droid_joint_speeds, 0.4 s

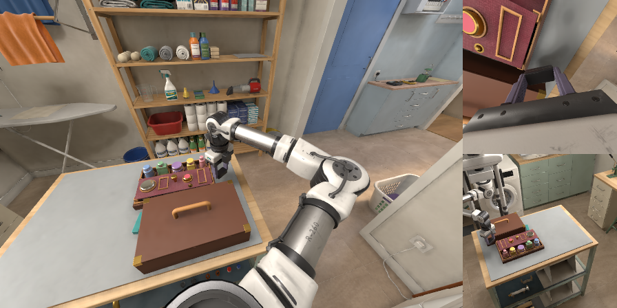R joints 66 99 -84 106 -80 92 5, 711 -98 108, 1 1 -100, 58 -81 0, 53. Torso joints 616. Base. Camera 253 -22 569, 76 -20 -62, -26 -97 0

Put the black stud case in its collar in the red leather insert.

[-0.42, 0.10, 0.12, -0.09, 0.12, 0.10, -0.34, 0.61, 0.000, 0.000, 0.000, 0.000]
